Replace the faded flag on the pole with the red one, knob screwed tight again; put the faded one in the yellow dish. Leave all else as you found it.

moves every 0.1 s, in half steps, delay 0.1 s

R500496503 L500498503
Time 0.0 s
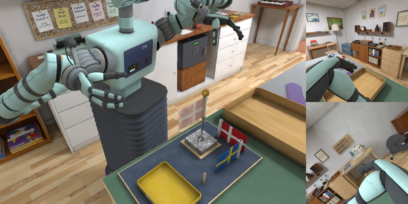C535 R477560352599509508507511401081t513490603i518589604m503590605e371594382 L560562429524572435403512477080t513510603i518411604m503411605e574541509

B500502497
B499506489
B498512477
L501496509 B497519465
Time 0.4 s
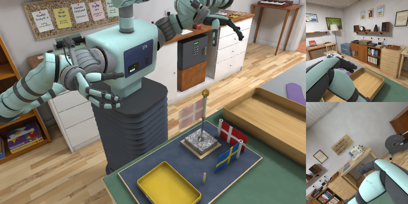C535 R473560353599509505504512401081t513490603i518589604m503590605e369594387 L560562427522572434403512480080t513510603i518411604m503411605e576541507

B497524455
B497529447
B496533439
R501498502 B496537432
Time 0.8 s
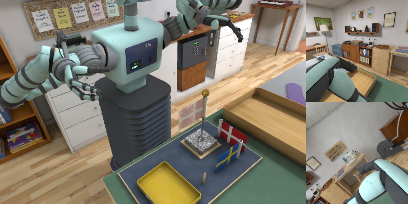C535 R459559363599509489488511401081t513490603i518589604m503590605e361594412 L557562423511572431401512496080t513510603i518411604m503411605e585541498

B496540427
B496541424
B496542423
B497542424
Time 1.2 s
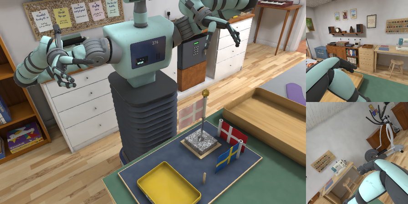C535 R442559380594509467466511407081t513490603i518589604m503590605e358594450 L550562416496572431402512519080t513510603i518411604m503411605e595541483

B496541425
B496538429
B497535435
B497531443
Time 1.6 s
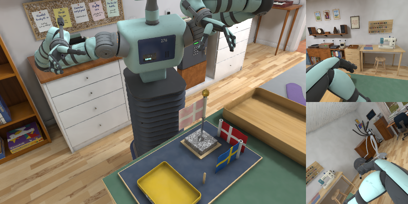C535 R430559399584509447446511416081t513490603i518589604m503590605e363594486 L544562411481572433409512539080t513510603i518411604m503411605e601541466

B497526451
B497521461
B498516471
B499510482
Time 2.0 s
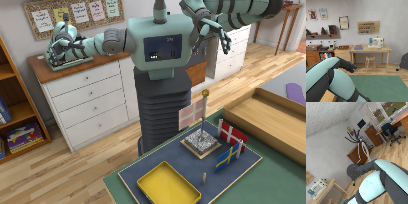C535 R425559411577509437436511424081t513490603i518589604m503590605e369594506 L539562408472572436414512550080t513510603i518411604m503411605e603541456

hold
hold
hold
hold
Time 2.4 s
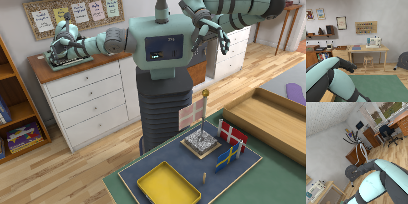C535 R424560412576509436435512425081t513490603i518589604m503590605e370594507 L538562408472572437415512551080t513510603i518411604m503411605e603541455

hold
hold
hold
hold
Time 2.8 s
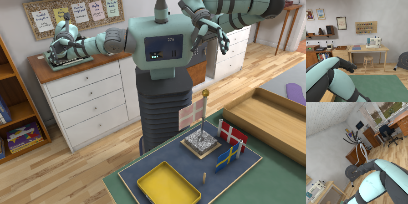C535 R425559412576509436435511424081t513490603i518589604m503590605e370594507 L539562408472572436415512551080t513510603i518411604m503411605e604541455

hold
hold
hold
Li501500500m501500500
Li502500500
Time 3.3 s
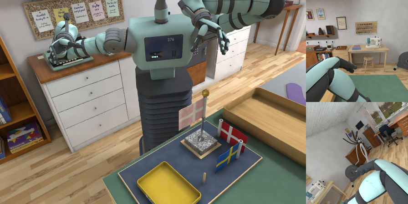C535 R424560412576509436435511424081t513490603i518589604m503590605e370594507 L538562408472572436415512551080t513510603i519411604m504411605e603541455

Lm502500500
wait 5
L501496502498500501500
L500494497496500505500
L497490492491498511500e501498502
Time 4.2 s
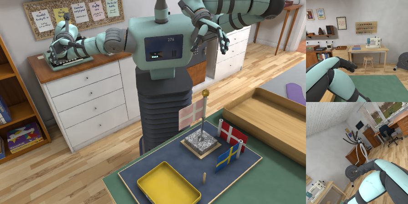C535 R424560412576509436435511424081t513490603i518589604m503590605e370594507 L538562408471571436415511551080t513510603i520411604m505411605e604542455

L492486486486498515500e501492504
L489480481481500518500e500496503
L488476477477502523500e503498505
L483468473473506527500e505496507
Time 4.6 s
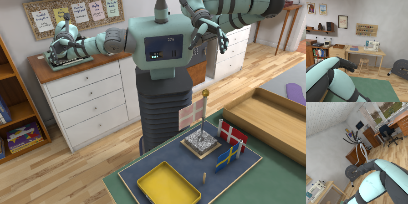C535 R424560412576509436435512424081t513490603i518589604m503590605e370594507 L535558402462557427413505550080t513510603i520411604m506411605e604540456

L478460469468510528500e505496507
L474452470464516528500e506496508
L466444473461522528500e506494508
L461436479459528525500e503492508
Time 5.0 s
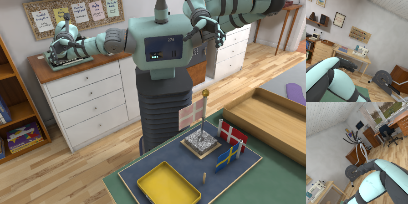C535 R424559412576509436435511424081t513490603i518589604m503590605e370594507 L528547395444527422419502559080t513510603i520411604m506411605e604538458

L455434488458536520500e507494510
L448436500456544514500e508494511
L443440513456550504500e508494511
L439452529458556493500e509494513
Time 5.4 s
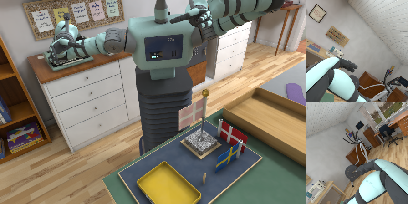C535 R424560412576509436435511424081t513490603i518589604m503590605e370594507 L515533395420498440440516578080t513510603i520411604m506411605e605536460

L435472544461560483500e509494513
L434494559466564473500e508496511
L440518567473564463500e508496511
L451546569481560452500e508496511
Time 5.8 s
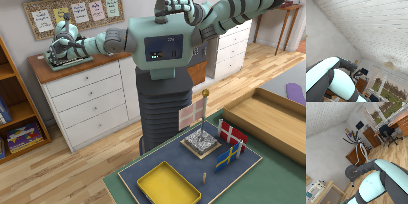C535 R424559412576509436435511424081t513490603i518589604m503590605e370594507 L500531407402505481486545588080t513510603i520411604m506411605e607534463

L466574566487554440500e507498510
L486594556492546434500e509500509
L509606540498534428500
L532612521499522422500e507500507
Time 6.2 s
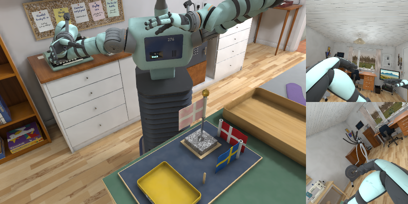C535 R424560412576509436435511424081t513490603i518589604m503590605e370594507 L497553420414550512537544582080t513510603i520411604m506411605e608533465

L555606505500510424500e506502505
L572598488499498427500e506502505
L581584479497490431500e503500505
L588568472496484436500e501498504
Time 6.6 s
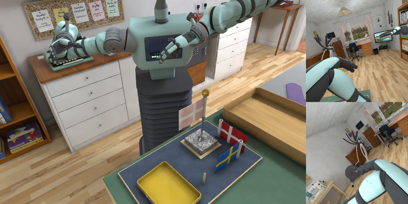C535 R425560412576509436435511424081t513490603i518589604m503590605e370594507 L512576417452587512555519581080t513510603i520411604m506411605e610534467

L588550469497480443500e499494506
L584534470494478450500e498494504
L574522472493478459500e498496501
L563514478494478467500e498496501
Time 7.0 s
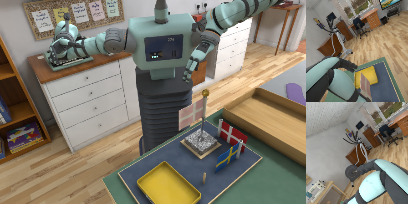C535 R424559412576509436435511424081t513490603i518589604m503590605e370594507 L531586410486599504545503589080t513510603i520411604m506411605e611533468

L552508483494482475500e498498501
L538502488496488481500e498498501
L523498494497492490500e497498500
hold
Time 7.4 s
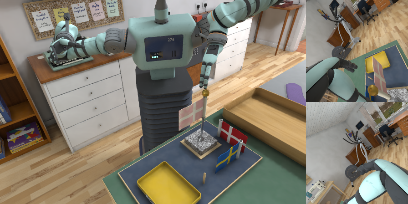C535 R425560412576509436435512424081t513490603i518589604m503590605e370594507 L540587406499600500536500593080t513510603i520411604m506411605e611533469

L502498503499500498500
hold
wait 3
L502496503
L502494506
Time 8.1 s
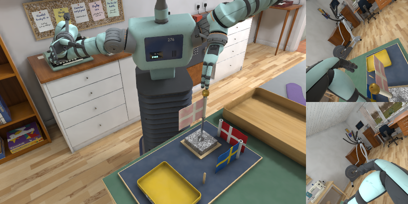C535 R424560412576509436435511424081t513490603i518589604m503590605e370594507 L540587406500600500536500593080t513510603i520411604m506411605e610533469

hold
hold
hold
L503504500t500496501i500507501m500504500
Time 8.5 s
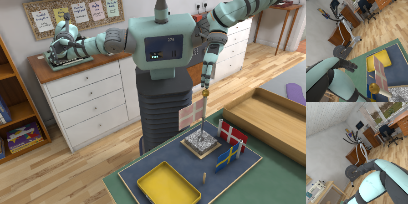C535 R424560412576509436435511424081t513490603i518589604m503590605e370594507 L540587407500600500536500593080t513510603i520411604m506411605e611532469

L503512500t500491501i500513501m500510500
L502516503t500489501i500514501m500512500
L501518504t500487500i500512500m500512500
L501520502t500489500i500511500m500512500
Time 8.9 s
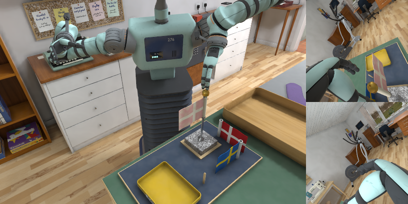C535 R425560412576509436435511424081t513490603i518589604m503590605e370594507 L540591406500600500536500593062t513499605i520426606m505422605e611534468

L501522502t500488500i500511500m500512500
L501522502t500488500i500504500m500512500
L501520502t500495500i500505500m500505500
L502518503t500496500m500505500
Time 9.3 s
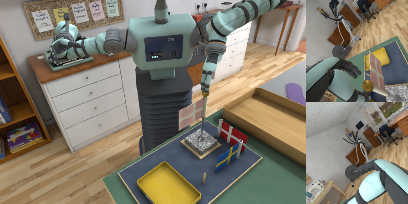C535 R424560412576509436435511424081t513490603i518589604m503590605e370594507 L540596406500600500536500593039t513487605i520435606m505436605e611536466

L502516503t500501500i500501500m500501500
L501512502t500496499i500502499m500503499
L501510502t500499500i500501500m500501500
L502508503t500497500i500503500m500502500
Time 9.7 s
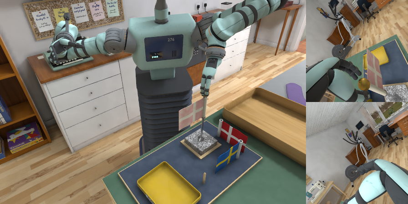C535 R424560412576509436435511424081t513490603i518589604m503590605e370594507 L540600406500600500536500593034t513485604i520438605m505438605e611537465

L502506503t500492499i500505499m500504499
L501504502t500499500i501500500m500499500
L501504502i500498500m500499500
hold
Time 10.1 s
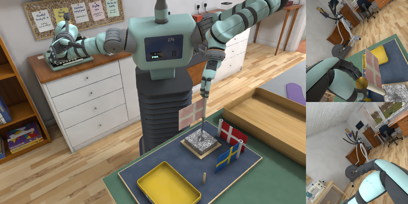C535 R424560412576509436435511424081t513490603i518589604m503590605e370594507 L540601406500600500535500594030t513482604i520439605m505439605e611538465

Li500499500
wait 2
Lt500495500i500505500m500504500
L502498503500498500500
Lm500504500
Lt500496500i500505500m500504500
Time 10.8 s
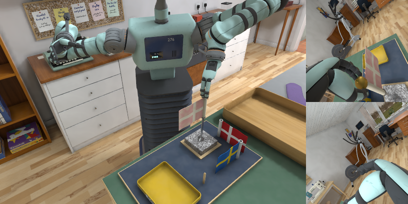C535 R424560412576509436435511424081t513490603i518589604m503590605e370594507 L540602406500600500535500594025t513479604i520442605m505441605e611538464

Lt500496500i500505500m500504500
Lm500504500
L500496503500496500500t500501500i500499500m500504500
L500498503500492500500t500499500i500502500m500501500
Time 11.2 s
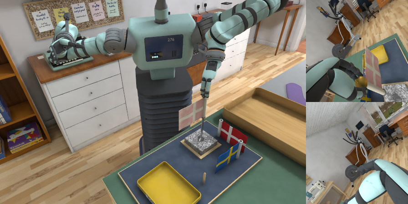C535 R424560412576509436435511424081t513490603i518589604m503590605e370594507 L540601406500600500534500594020t513477605i520444606m505445605e611537464

L502498503500488500500t501487497i499507498m500504498
L502496503498484501500t502477492i498512496m499508496
L501496502498476501500m499509496
L501496502500468500500t503478492i498512496m499510496
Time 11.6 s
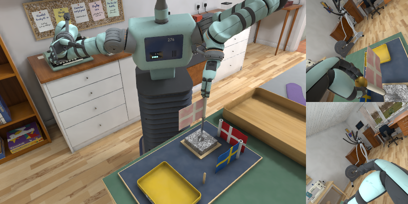C535 R425560412576509436435511424081t513490603i518589604m503590605e370594507 L540602406500600500524500597017t511476604i520446605m505446605e609536463

L501496502500458500500t505479492m500510496
L501496502500448500500t507476491i498513496m500511495
L501496502500434500500t508474489i497515495m500513494
L501496502500422500500t508471487i497516494m499514494
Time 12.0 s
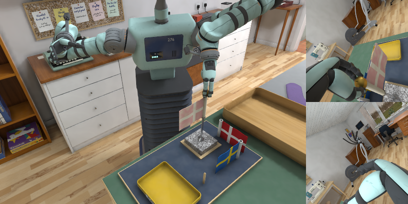C535 R424560412576509436435511425081t513490603i518589604m503590605e370594507 L540602406499600500489500599016t510475604i521446605m505446605e601533459

L501496502500410497500e416470469
L501496502500402497500
L501498502500398500500m501512495
L501498502500396500500
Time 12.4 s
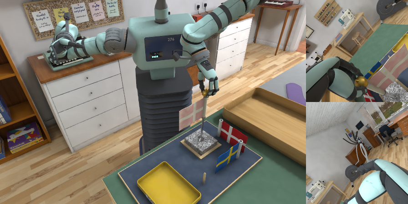C535 R424560412576509436435512425081t513490603i518589604m503590605e370594507 L540602406500600500428500569016t512475604i520446605m504448604e583528453

L503498500500398500500
L501498502500398500500
L501498502502398499500
L501498502502398499500
